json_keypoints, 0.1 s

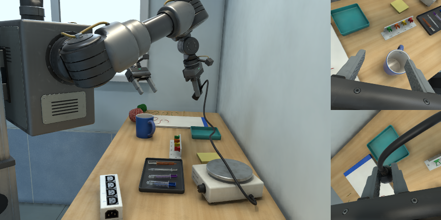R 680 -121 207, 30 -12 -95, -91 -34 -25, 21. L 561 77 198, 2 -71 -71, -100 -3 0, 76. Base. Camera -258 -818 407, 70 67 -24, 70 -72 4
{"right": {"points": [644.0, -107.3, 320.7, 699.2, -114.4, 212.4, 661.8, -128.3, 202.1]}, "left": {"points": [558.2, 162.4, 282.3, 512.7, 76.0, 197.7, 608.5, 78.7, 197.7]}, "base": [0.0, 0.0, 0.000]}

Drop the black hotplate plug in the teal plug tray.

{"right": {"points": [656.3, -110.3, 310.1, 694.9, -120.7, 196.5, 674.2, -124.3, 191.8]}, "left": {"points": [558.0, 162.5, 282.4, 512.5, 76.1, 197.8, 608.3, 78.8, 197.7]}, "base": [0.1, 0.0, 0.000]}
